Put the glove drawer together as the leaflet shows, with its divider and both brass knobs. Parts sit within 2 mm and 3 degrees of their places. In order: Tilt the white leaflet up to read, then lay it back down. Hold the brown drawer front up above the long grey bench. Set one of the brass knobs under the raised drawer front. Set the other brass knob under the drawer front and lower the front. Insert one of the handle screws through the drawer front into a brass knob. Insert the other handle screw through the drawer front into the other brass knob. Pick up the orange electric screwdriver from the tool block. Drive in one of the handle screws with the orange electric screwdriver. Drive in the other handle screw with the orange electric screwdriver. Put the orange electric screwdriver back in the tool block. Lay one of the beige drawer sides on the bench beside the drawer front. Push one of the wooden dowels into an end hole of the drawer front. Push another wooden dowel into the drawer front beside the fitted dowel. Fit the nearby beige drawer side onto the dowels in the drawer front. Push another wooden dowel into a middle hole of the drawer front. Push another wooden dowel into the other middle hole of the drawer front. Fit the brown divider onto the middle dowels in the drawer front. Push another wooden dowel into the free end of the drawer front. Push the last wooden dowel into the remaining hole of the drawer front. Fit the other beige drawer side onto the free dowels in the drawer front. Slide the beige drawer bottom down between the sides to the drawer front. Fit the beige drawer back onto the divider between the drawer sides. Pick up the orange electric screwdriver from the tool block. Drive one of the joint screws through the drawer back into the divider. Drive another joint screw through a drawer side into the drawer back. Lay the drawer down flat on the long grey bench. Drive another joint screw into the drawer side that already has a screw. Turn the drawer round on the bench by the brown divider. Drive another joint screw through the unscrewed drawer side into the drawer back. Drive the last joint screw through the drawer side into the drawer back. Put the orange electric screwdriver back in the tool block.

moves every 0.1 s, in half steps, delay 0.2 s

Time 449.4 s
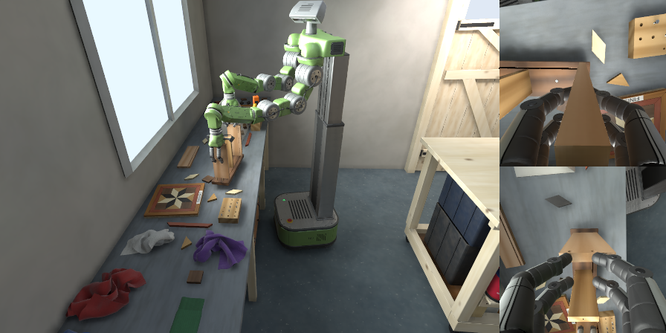C531 R466663645499600500597501477025t519479647i518520646m482521646r482479646e518621698 L452685579499600500475500403006t518510645i518487645m482488646r482510645e518636617

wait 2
R499510501i500504501 L504524502
R499508501 L504512502
L503500503
Rt500499500i500503502 L503492503
Ri500502502 L497490506
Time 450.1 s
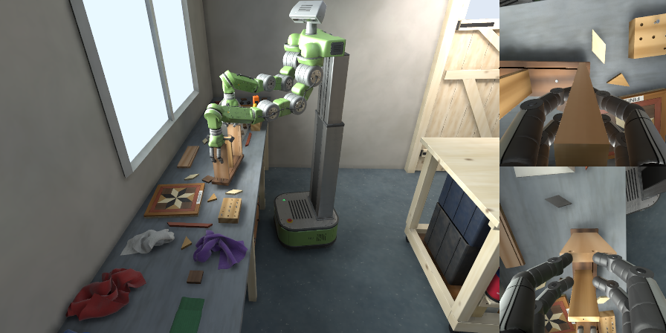C531 R466663645500600500597500477025t519480646i518521646m482521646r482479646e518621698 L452685579500600500475500403006t518510645i518487646m482488646r482510645e518636617

L490488507
hold
Ri500501501 L497496503
hold
Ri500500501
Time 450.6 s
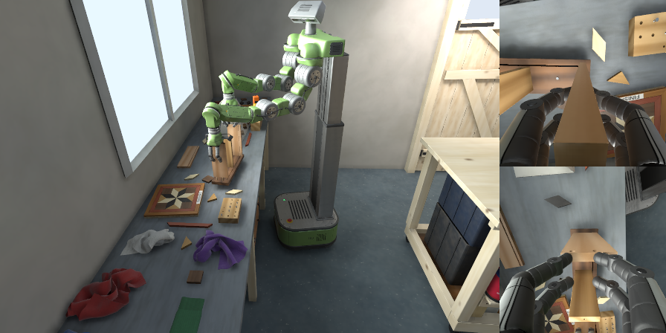C531 R466663645500600500597500477027t519479646i518522647m482521646r482479646e518621698 L450683579500600500475500403006t518510645i518488646m482488646r482511645e517634617

Rt499499500
L503498503
L503500503
L501504504
Ri500500501 L500506503
Rt500500501
L501500501
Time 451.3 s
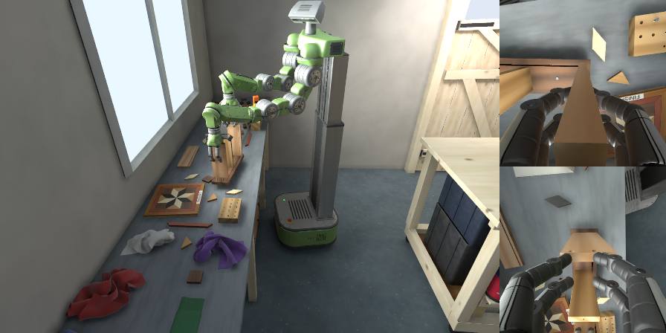C531 R466663645501600500597499477027t518479646i518522647m482521646r482479646e518621698 L450684580500600500475500403006t518510645i518488646m482488646r482511645e517634617

L503502503
Rt501500500 L503504503
L501504501
L500504503
hold
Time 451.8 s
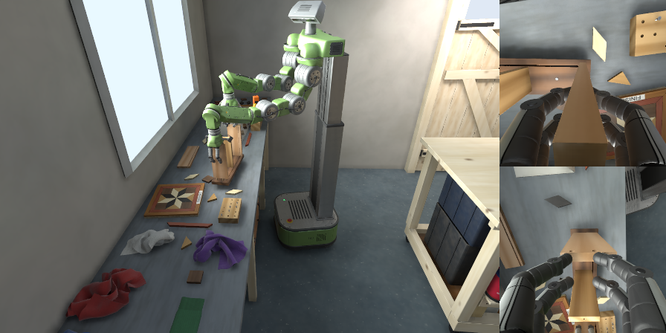C531 R466663645500600500597500477027t518479647i518522647m482521646r482479646e518621698 L450685580500600500475500403006t518510645i518488646m482488646r482511645e517635617

Ri500500501
hold
Ri500500501
L503506503
L503512503501500499500
L501516504
L501518504
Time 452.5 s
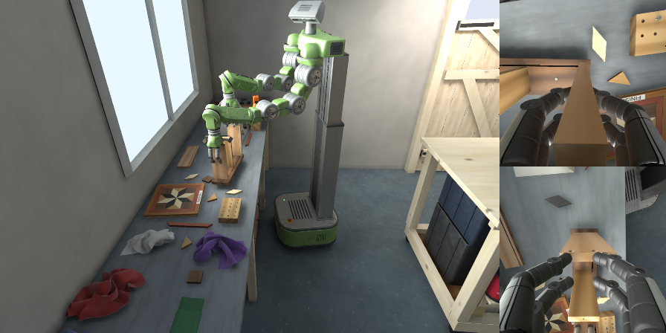C531 R466663645500600500597500477026t519479647i518521647m482521646r482479646e518621698 L450686580500600500475500403006t518510645i518488646m482488646r482511645e517635617

L503520503
L503524503
Ri500501500 L503526503
R501510501t499501500 L503530503
Ri500502501 L503534503
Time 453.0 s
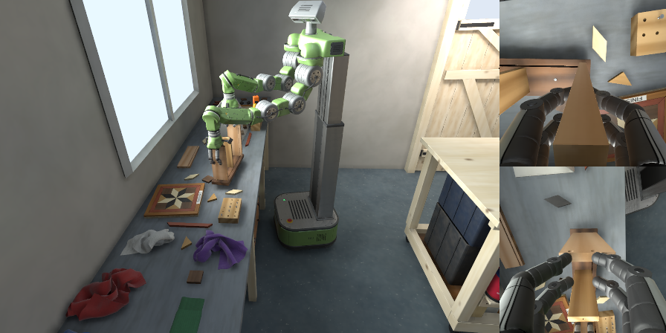C531 R466663645500600500597500477025t519479647i518520647m482521646r482479646e518621698 L450688579500600500475500403006t518510645i518488645m482488646r482511645e516636617

Ri500502501 L504536504
L504538504
Rt500501500 L503544503
Ri500503501 L501544504
hold
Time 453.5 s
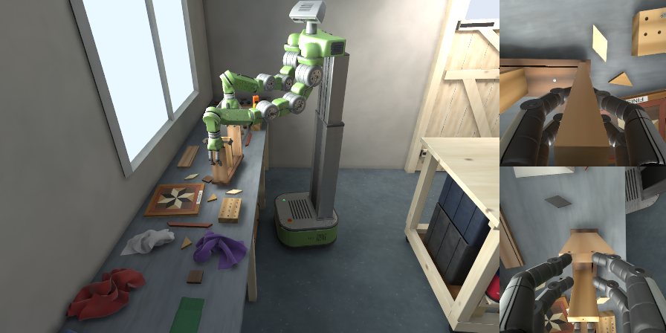C531 R466663645500600500597500477025t518479647i518520646m482521646r482479646e518621698 L450689579500600500475500403006t518510645i518487645m482488646r482510645e516637617

L504538504
hold
Ri500504501
Rt501501499 L504534504t500481490i500529485m500529484r500473485
R499506499 L506524503t500499500i500501500m500501500r500499500
R499494499t501501500 L506512503t500501500i500499500m500499500r500501500
R500478500i500504502 L506502503t500501500i500499500m500499500r500501500
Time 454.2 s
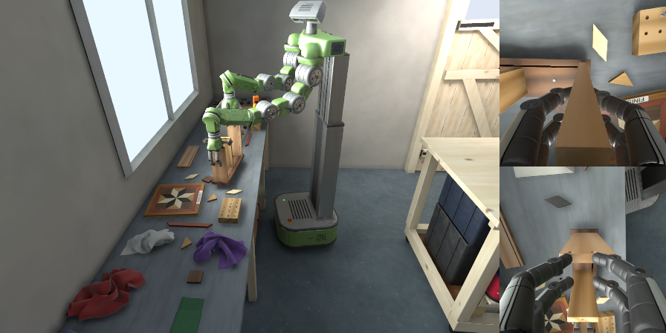C531 R466663645500600500597500477025t518479646i518520646m482521646r482479646e518621698 L450690580500600500475500403007t519510645i518487646m482488646r482511645e516637617

R501460501t500499500 L504488504t500501500i500499500m500499500r500501500
R504448502t499499500i500499500 L507472504t500502500i500499500m500499500r500501500
R506456503i500497499 L507450504t500509500i500492500m500491500r500509500
R507476504 L506430503t500512500i500490500m500490500r500511500
L503420503t500509500i500492500
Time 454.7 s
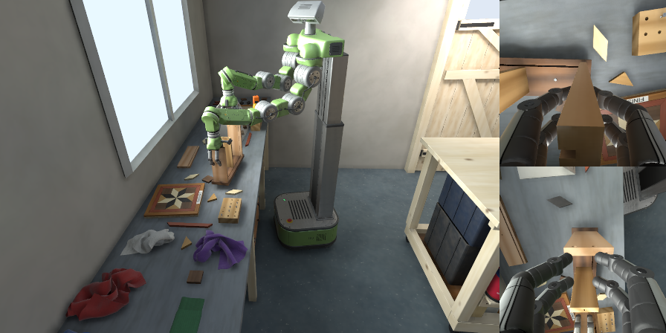C531 R466657645500600500597500477028t519479646i518524648m482521646r482479646e518616698 L450688580501600501475501403013t519514646i518484646m482485647r482514646e516636617

L503418503
L501426501e487456493
L501440501
L503452503
L504454504
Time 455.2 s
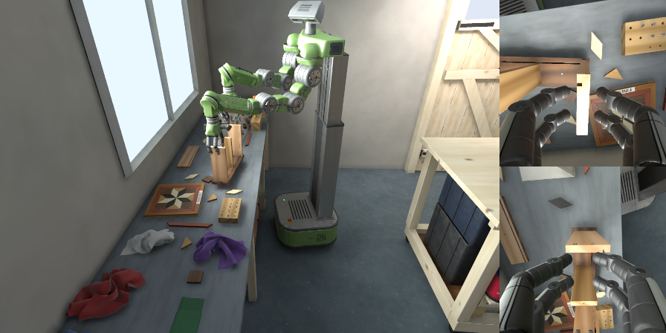C531 R466654645500600500597500477026t518479646i518521647m482521646r482479646e518613698 L450669580501600500475501403034t518525646i518475646m482475647r482525646e515624617

L497456508500502500500
L484454515500504500500
L475462526499506501500
R501500504 L473478533499508501500
L482494531499506501500
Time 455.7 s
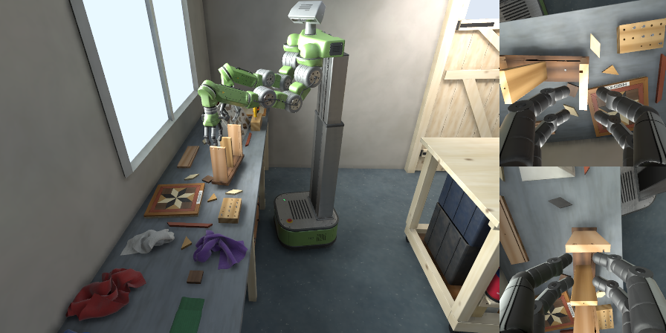C531 R466654645500600500597500477026t518479646i518521647m482521646r482479646e518613698 L448657581501600501474501403034t518525646i518475646m482475647r482525646e513615616

L492498518
hold
hold
hold
hold
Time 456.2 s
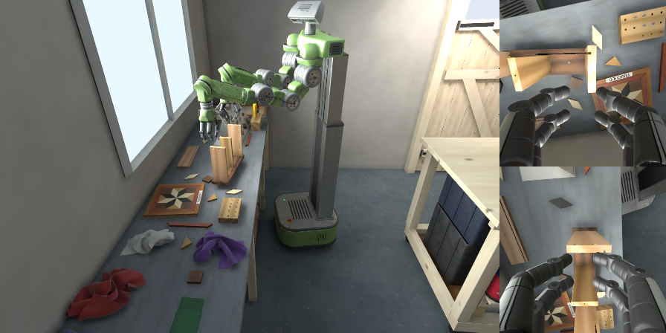C531 R466654645500600500597500477026t518479646i518521647m482521646r482479646e518614698 L444654586500600500470500405034t518525646i518475646m482475647r482525646e511613619

R500500503 L501500504
L500500503
hold
hold
R503498503
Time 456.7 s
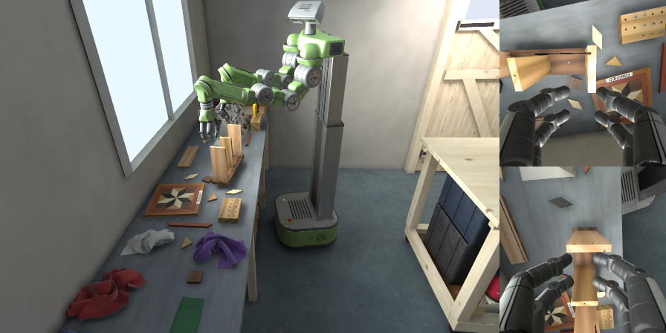C531 R466654645500600500597500477026t518479646i518521647m482521646r482479646e518614698 L444655586500600500470500405034t518525646i518475646m482475647r482525646e511613619

hold
B499498500
B498494502
B496487504
B494479506
B491472507
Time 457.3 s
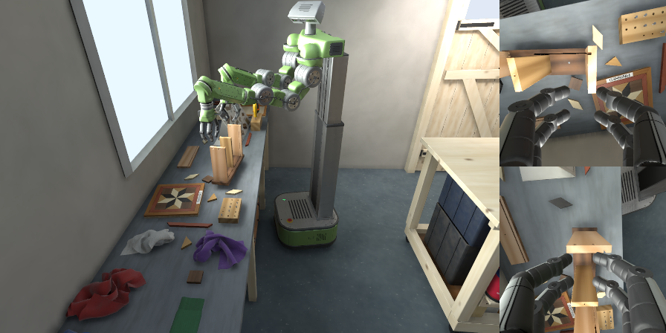C531 R466654645500600500597500477026t518479646i518521647m482521646r482479646e518614699 L444655586500600500471500404034t518525646i518475646m482475647r482525646e511613620

B489465509
L505496509 B487459510
B486453512
B484448514
B483443516
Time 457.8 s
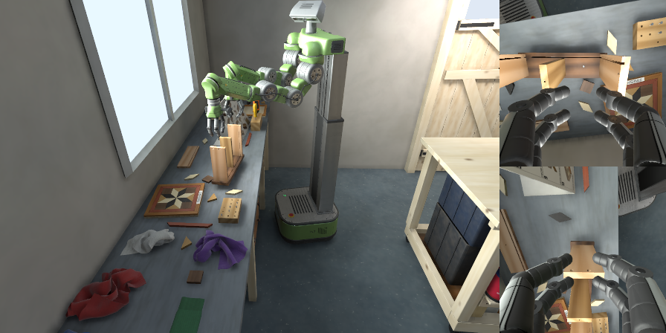C531 R472654660500600500598500480026t518479646i518521647m482521646r482479646e522614713 L452655600500600500474500404034t518525646i518475646m482475647r482525646e517613633

B482439517
B481435517
B480432518
B479430518
B478429519
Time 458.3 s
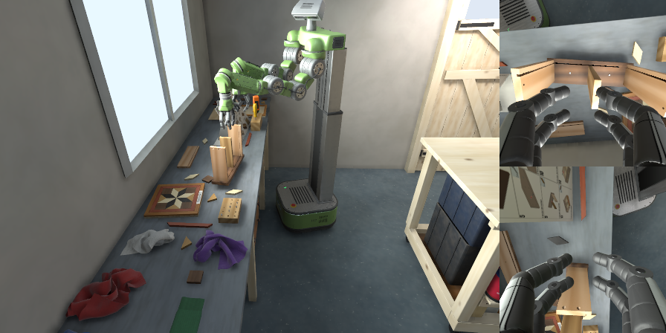C531 R481654684500600500599500486026t518479646i518521647m482521646r482479646e528614739 L465655623500600500479500402034t518525646i518475646m482475647r482525646e528613660

B478427519
B478427520
B479429519
B479431518
B480433518
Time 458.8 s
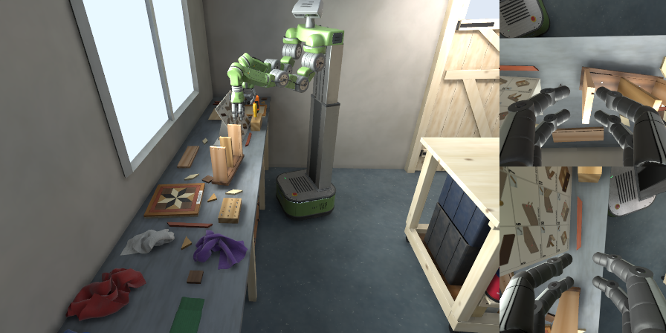C531 R491654715500600500600500493026t518479646i518521647m482521646r482479646e533614773 L479655653500600500486500401034t518525646i518475646m482475647r482525646e539614693

B481435518
B482439516
B483443515
B484448514
B486454512
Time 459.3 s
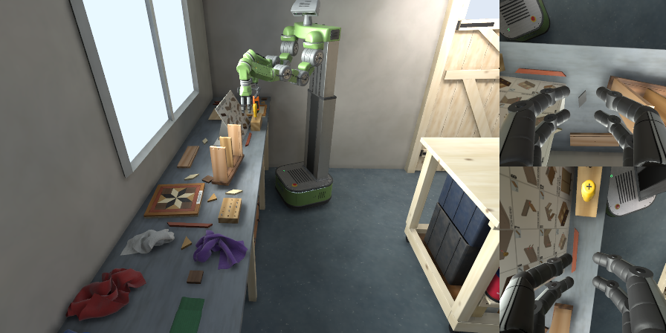C531 R497654744500600500600500499026t518479646i518521647m482521646r482479646e536614804 L489655681500600500492500400034t518525646i518475646m482475647r482525646e547614725

B488460510
B490466509
B491473508
B493480505
B496487503
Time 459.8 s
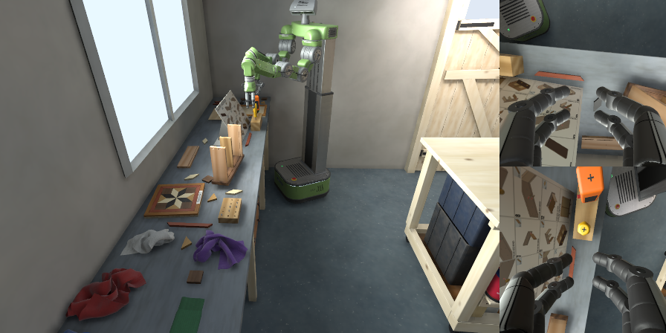C531 R501654762500600500600500503026t518479646i518521647m482521646r482479646e537614825 L495655699500600500496500400034t518525646i518475646m482475647r482525646e551614747

hold
hold
hold
hold
hold
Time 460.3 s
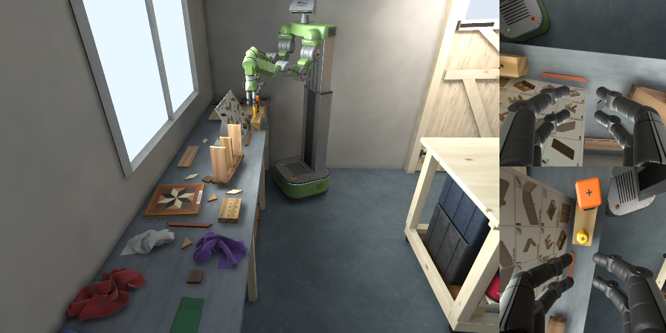C531 R501654766500600500600500504026t518479646i518521647m482521646r482479646e537614831 L496655703500600500497500400034t518525646i518475646m482475647r482525646e552614753

hold
hold
hold
hold
hold
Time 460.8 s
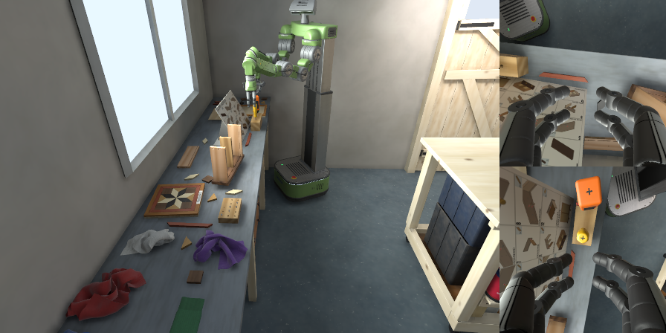C531 R501654766500600500600500504026t518479646i518521647m482521646r482479646e537614831 L496655703500600500497500400034t518525646i518475646m482475647r482525646e552614753

R480494522499500499500t500504500i500495500m500495500r500505500 L492502532496508501500t500496500i500504500m500505499r500496500
R456486547494502497500 L479504569490518504500
R433482574492502494500t500504500i500495500r500505500 L468506607484526504500i500504501m500505500
R421480588490502495500t500504500i500495500m500495500r500505500 L466504628483532505500t500497499i500506498m500506498r500494498e510544584
R414480595490502495500t500504500i500495500m500495500r500505500 L467506638481534506500t500485495i500523491m500523491r500477491e517540588
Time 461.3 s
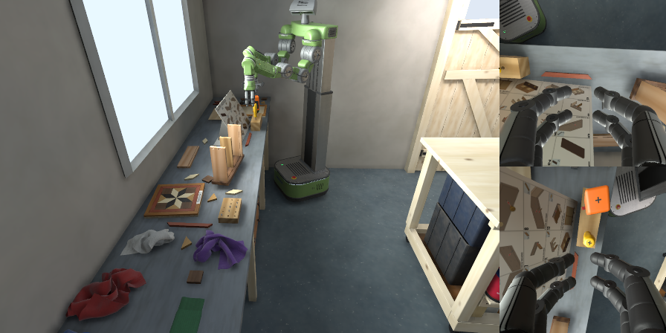C531 R495653771502600498600498504019t518483646i518517647m482517646r482483647e535614834 L493656711498600495489495401027t518522646i518478646m482478646r482522646e552617758

R415480596490504495500t500504500i500495500m500495500r500505500 L472506636481534509500t500498500i500505499m500504499r500496499e523538588
R416484598490504495500t500504500i500496500m500496500 L476506635481532509500t500489497i500515495m500515495r500485495
R418488599489502497500t500504498i500492497m500493497r500507497 L476506635483532511500t500507503i500488505m500488505r500512505
R418498602489502497500t500515493i500477488m500477488r500523488 L476508638483534511500
R420506605490502498500t500502500i500496499m500496499r500504499 L474510639481534512500i500487504
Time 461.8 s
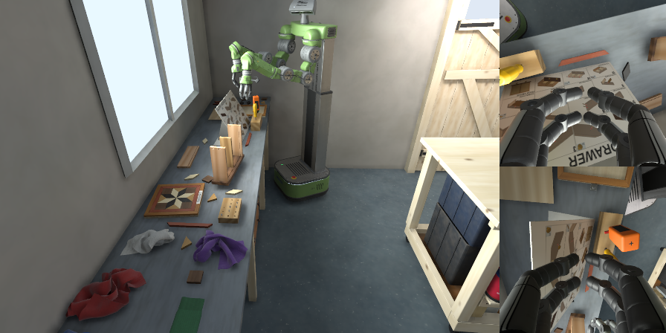C531 R473648795506599488600494501006t518489646i518511647m482511646r482489646e524613849 L485657745487597479462476411001t518511644i518494642m482493642r482507642e558629781

R425516607489504500500t500510496i500486493m500485493r500515493 L474516639478534515500m500494501
R429528608487504498500t500505498i500493497m500492497r500508497 L479520638477534516500
R437542606486504500500t500497502i500506502m500505502r500495502 L486528637475536518500t500501500
R444554604486502500500 L489534634474540519500
R454566600484502501500 L495546629472544520500
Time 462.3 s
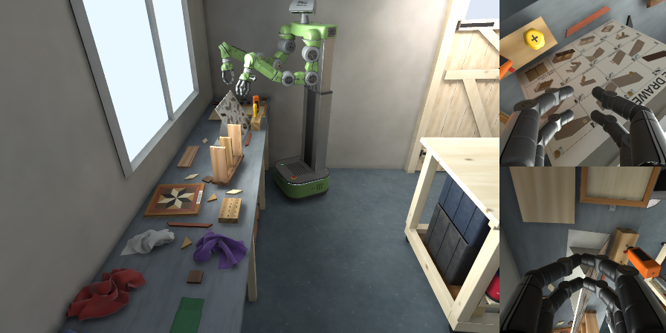C531 R452652822508597477600491500000t518493645i518504644m482506645r482494645e514617865 L477661780467589468442454433023t518519646i518480647m482480646r482520647e565642799

R460574598484504501500 L498556623474546522500
R469582595484504504500 L497572610474550522500
R474588593483504505500 L493586597475552523500
R479592588483504505500m500499500 L483600579477554522500
R480592587483504505500e502536531 L475608561480556522500e549562485
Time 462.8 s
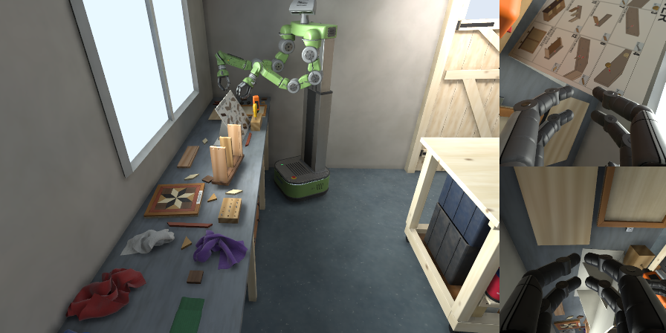C531 R441671847507593463600492498004t518490647i518510646m482511646r482490646e510632881 L474675813438572468433430474024t518520646i518480647m482480646r482520647e579659809

R483592587484506507500 L472608543482552522500
R484590589484506507500 L475602529482548522500
R487582586486508508500 L481580518487538518500
R490570580488508508500 L488560508491528514500
R495556562491506508500 L493532501497514508500
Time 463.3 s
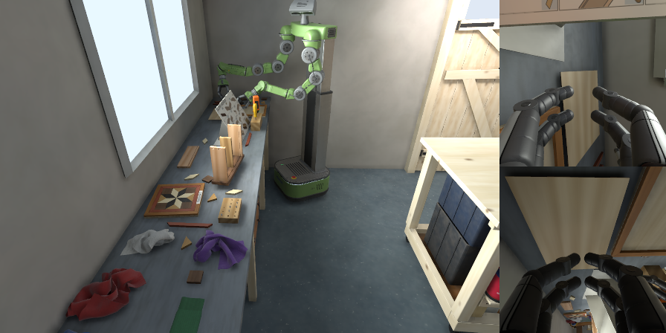C531 R435695870501586449600495495004t518490647i518510646m482510646r482490646e511645896 L467701827416554490445418517024t518520646i518480647m482480646r482520647e591673806

R497538544494504505500
R499518523498502504500
R501506507 L503498497500500500500
hold
L501498499
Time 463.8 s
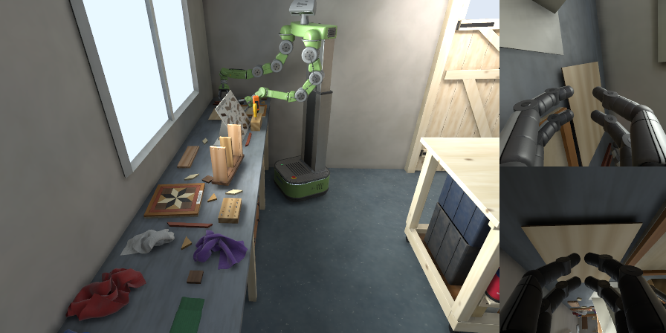C531 R433707883496582444600500492004t518490647i518510646m482510646r482490646e512650904 L466707828413549496451416523024t519520646i518480647m482480646r482520647e593675804

R504496499
hold
L502500496
hold
L502498496
hold
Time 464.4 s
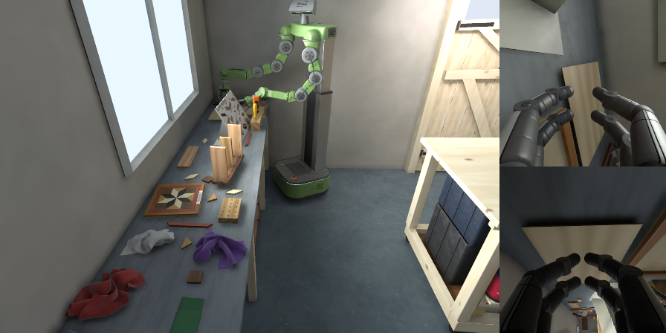C531 R433707883495583444600500491004t518490647i518510646m482510646r482490646e512651904 L466707828413549496451416524024t518520646i518480647m482480646r482520647e593675804

L501498499
hold
R501508499e496492501 L499502499e496488501
R503534497e494490500 L492512500e487492504
R502552496e493506501 L483522502501500501500e489496502
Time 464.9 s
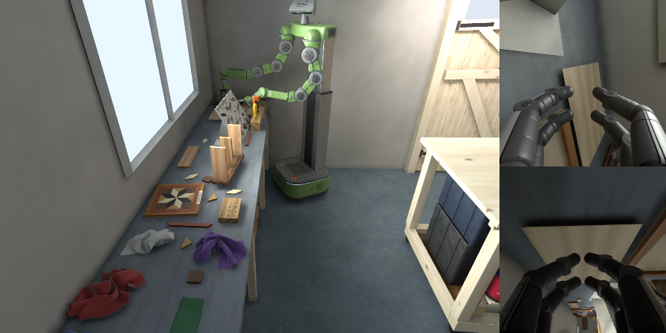C531 R433707883495583444600500492004t518490647i518510646m482510646r482490646e512651904 L465707828413550496451416524024t519520646i518480647m482480646r482520647e593675804

R503552497 L481530504
R501536499499500501500 L483522502
R501524499
R504516499 L501502499
R506516497
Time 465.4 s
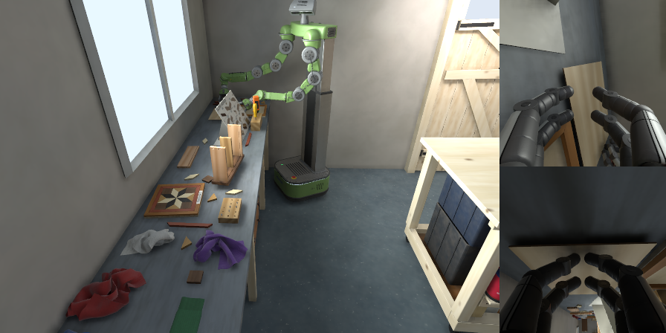C531 R433718882496582443600500492004t518490647i518510646m482510646r482490646e511652904 L461713828413549496451416523024t518520646i518480647m482480646r482520647e589674805

R504516499t501500500i500499500
R504512499
hold
Ri500500501
hold
L496500501
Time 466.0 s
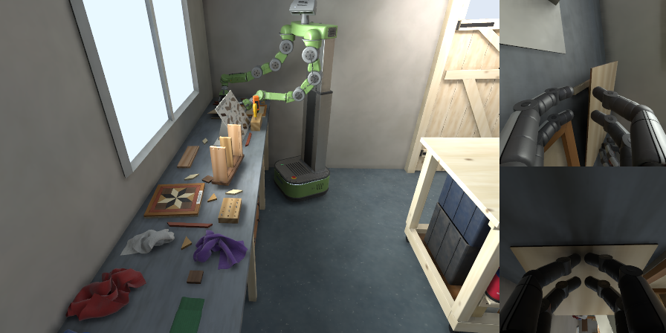C531 R433720882495582443600501492004t518491646i518510646m482510646r482490646e510652904 L461713828413549496452416523024t518520646i518480647m482480646r482520647e588674806

L480500502
Ri500500501 L467500503
Rt501499500 L460498504
L460500504
L462500503
Rt500499501 L462498503
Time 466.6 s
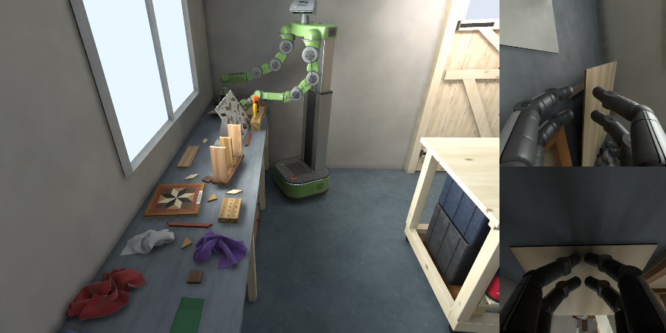C531 R433720882495582443600501492003t519490646i518510646m482510646r482490646e510652904 L455713829413549496452416523024t519520646i518480647m482480646r482520647e582673807

L462498503
L467498503
L483500499
hold
hold
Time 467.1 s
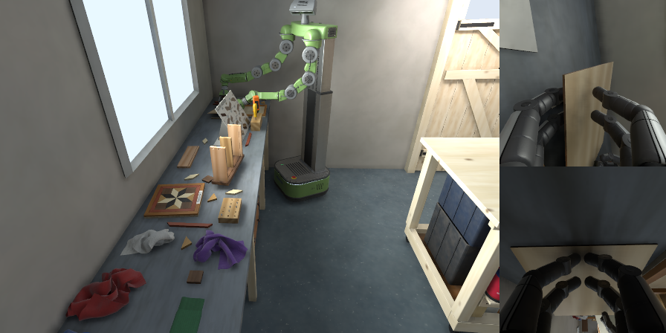C531 R433720882495582443600500492003t519491646i518510646m482510646r482490646e510652904 L445713830413549496452416523024t518520646i518480647m482480646r482520647e573671810

Rt500498501
Lt500496500i500505500m500504500r500495500
hold
Ri500501501 Lt500495500i500505500m500505500r500495500
Lt500496500i500505500m500505500r500495500
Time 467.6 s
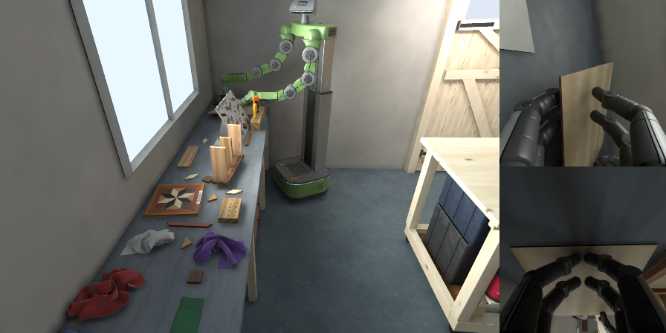C531 R433720882495582443600500492003t519491647i518510647m482510646r482490646e510652904 L444713830413549496452416523020t519518646i518482647m482481646r482518647e572670810

Lt500496500i500505500m500505500r500495500
Lt500496500i500505500m500505500r500495500
Lt500496500i500505500m500505500r500495500
Lt500496500i500506500m500505500r500495500
Rt500497501 Lt500496500i500501499m500501500r500495500
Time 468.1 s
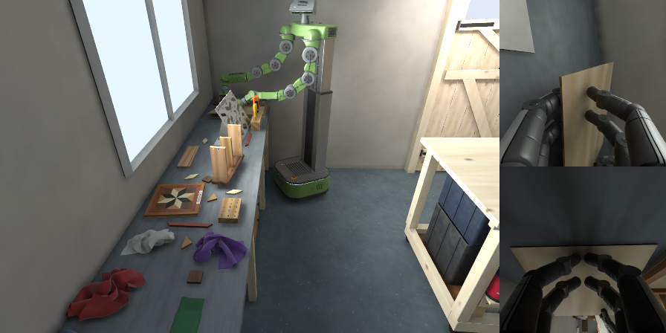C531 R433720882495582443600500492003t519491647i518510647m482510646r482490646e510652904 L444713830413549496451416523007t519511646i518489647m482488647r482510647e572670810

Lt500495500i500500499m500499499r500499499
Lt500496498i500510496m500509496r500492496
Ri500502501 Lt500483490i500533482m500531483r500472483
Lt500471479i500547463m500546465r500458467
Lt500466474i500550454m500550456r500452457
R506502500 L501496499t500468476
